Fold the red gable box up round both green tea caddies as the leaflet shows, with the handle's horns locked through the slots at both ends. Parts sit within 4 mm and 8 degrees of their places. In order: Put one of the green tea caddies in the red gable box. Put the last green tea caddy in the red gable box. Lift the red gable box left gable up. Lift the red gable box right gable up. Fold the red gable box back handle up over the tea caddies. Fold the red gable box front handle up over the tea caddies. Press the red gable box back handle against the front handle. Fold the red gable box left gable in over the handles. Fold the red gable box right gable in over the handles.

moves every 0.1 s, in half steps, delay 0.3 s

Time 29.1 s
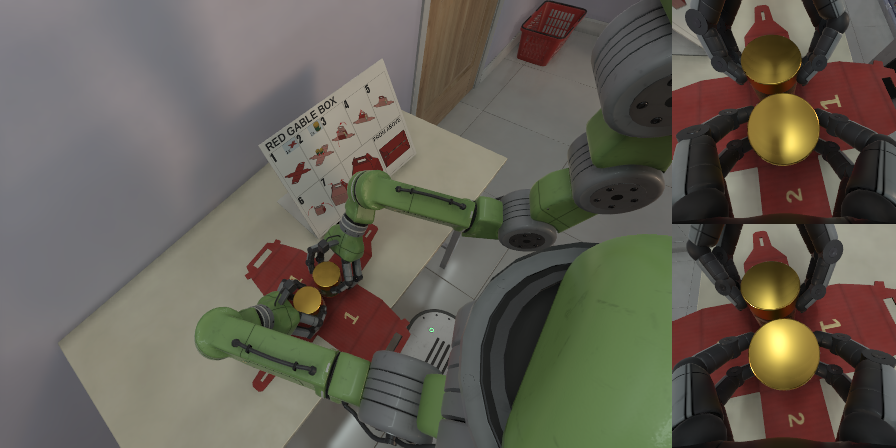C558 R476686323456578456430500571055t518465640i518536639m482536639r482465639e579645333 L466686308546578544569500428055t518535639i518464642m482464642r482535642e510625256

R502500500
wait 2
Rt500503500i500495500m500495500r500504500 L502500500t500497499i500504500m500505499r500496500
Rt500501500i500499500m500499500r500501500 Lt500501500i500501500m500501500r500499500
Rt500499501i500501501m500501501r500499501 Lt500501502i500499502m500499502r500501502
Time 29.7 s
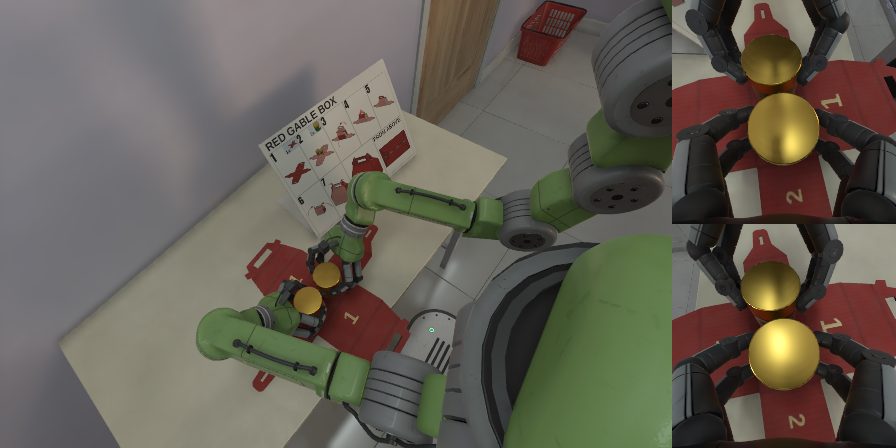C558 R476686323455578456430500571055t518465640i518536639m482536639r482465639e579645333 L466687308545578544569500428055t518535639i518464642m482464642r482535642e510625256

Rt500498503i500502503m500502503r500499503 Lt500501503i500498503m500499503r500502503
Rt500498503i500502504m500502504r500498504 Lt500501504i500498504m500498504r500502504
Rt500498504i500502505m500502505r500498505 Lt500502504i500498503m500498503r500502503
Rt500492505i500507505m500507505r500493505 Lt500507504i500495502m500494502r500506502
Rm500507503r500493503 Lt500508503i500494501m500494501r500506501
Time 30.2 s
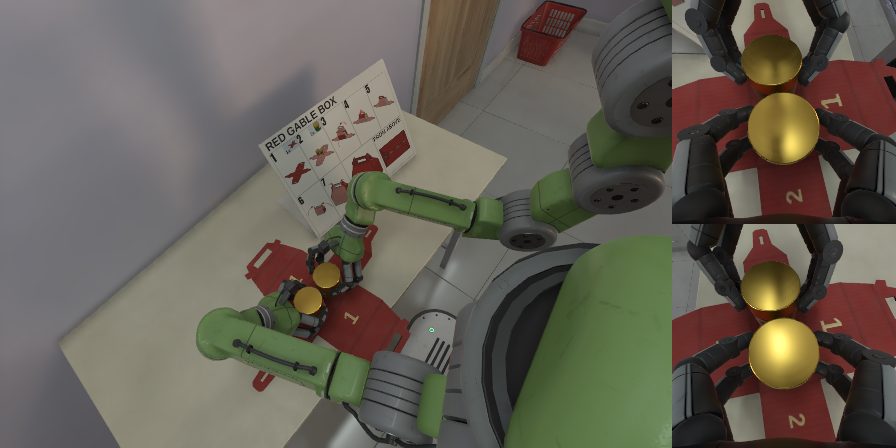C558 R476686323456578456430500571058t518463641i518538641m482537640r482463640e579645333 L466687308545578543569500428059t519537641i518462644m482462643r482537644e510625256

Rt500494501i500505501r500494502 Li500495500m500495500r500506500
Lt500503501m500497500r500504500
Rm500502500 Li500498500m500498500
Rt500499500i500501500r500499500 Lt500501500r500502500
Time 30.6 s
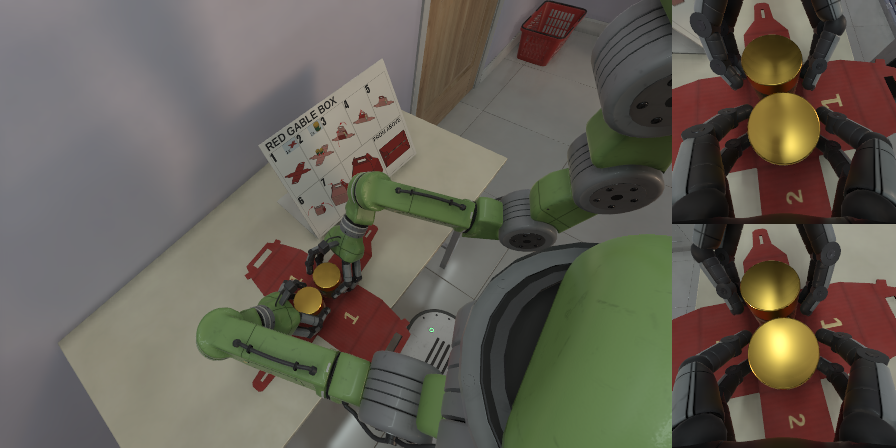C558 R476686323456578456430500571072t519456647i518544647m482544646r482457646e579645333 L466687308545578544569500428070t519543646i518457647m482457647r482542647e510625256

Li500499500m500499500
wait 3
R506492503 L498492496
R511482507 L493482491
R519466516 L485466485
R526450522 L480450476
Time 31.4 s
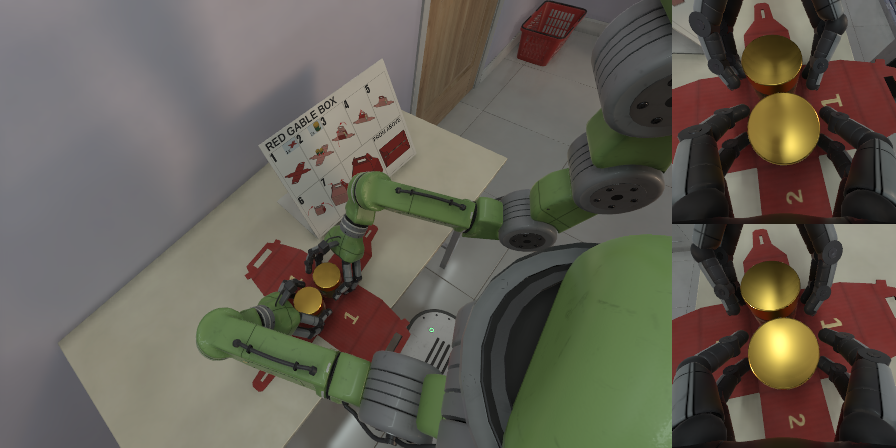C558 R476686323456578456430500571077t519453647i518547647m482547646r482453647e579645333 L466687308545578544569500428077t519547646i518453647m482454647r482547647e510625256

R530442527 L475440472
R528442527 L474442474
R524450522 L478452478
R517464516 L483466484
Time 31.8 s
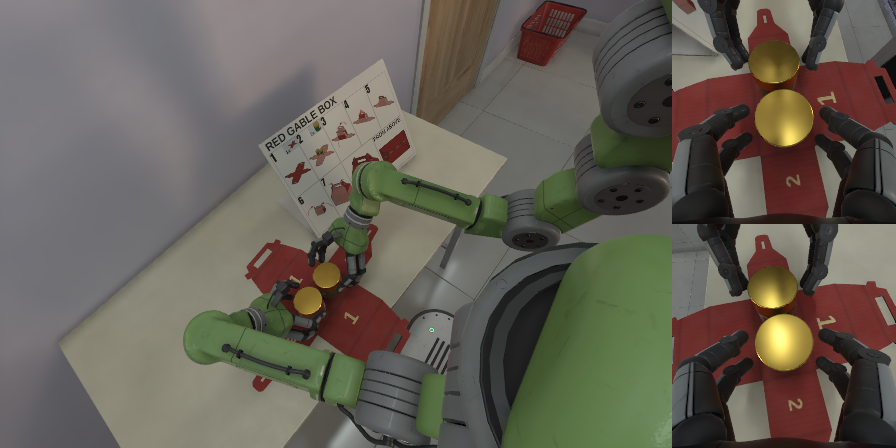C558 R480680326455578456430500571077t519453647i518547647m482547646r482453647e581644332 L463680305545578544569500428078t519547646i518453647m482454647r482547647e508622256

R511480509 L491478491
hold
hold
hold
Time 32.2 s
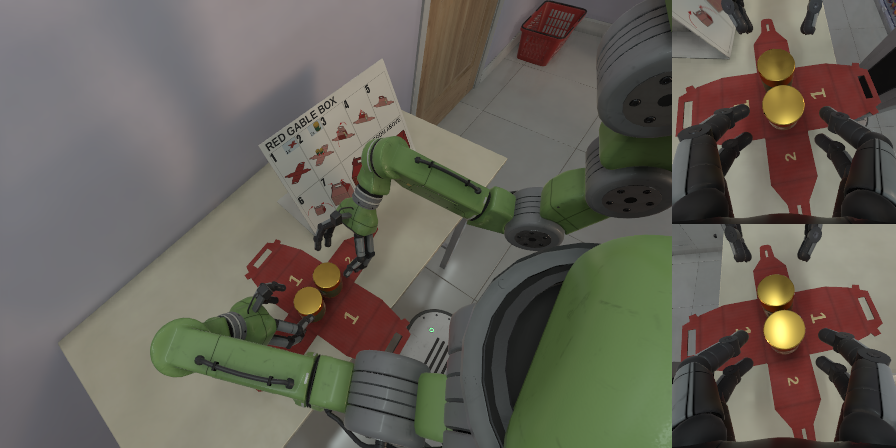C558 R484670331455578456430500571077t519453647i518547647m482547646r482453647e582642332 L458670300545578544569500428078t519547646i518453647m482454647r482547647e505616256

R502498500
hold
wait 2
R509500513504498498500t500506496i500494496m500494496r500506496 L495500487498496502500t500494496i500505497m500506496r500495496
R518504528509494495500t500510491i500489489m500488489r500511489 L488502473493490505500t500490491i500511489m500511488r500489489
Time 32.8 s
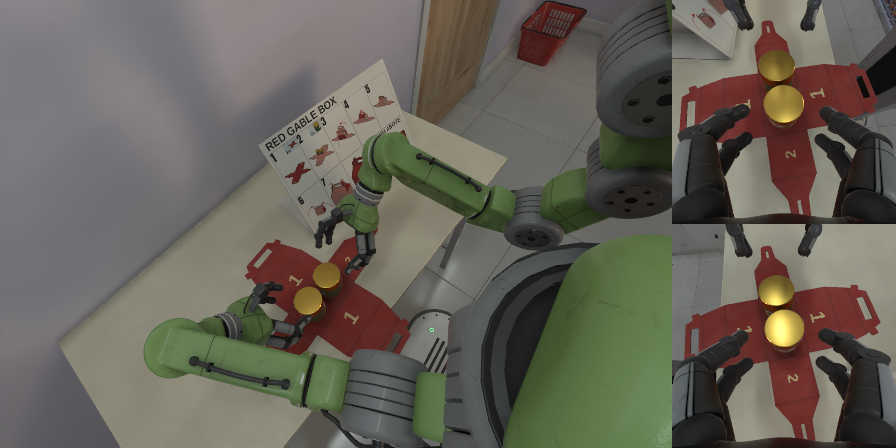C558 R485669331456578456430500571077t519453647i518547647m482547646r482453647e582642332 L458669300545578544569500428078t519547646i518453647m482454647r482547647e504615256

R526508545511492491500t500512487i500487485m500487485r500513485 L478506456489484509500t500487487i500512486m500513485r500487486
R535512557513488487500t500512488i500489488m500489488r500511488 L471508445485480511500t500488488i500511487m500511488r500488488
R540518568517486486500t500508496i500500501m500500501r500500501 L468514439483476512500t500493497i500500501m500500501r500500501
R542528570520486484500t500500503i500498502m500498502r500502502 L466520437483476514500t500500503i500503502m500502502r500498502
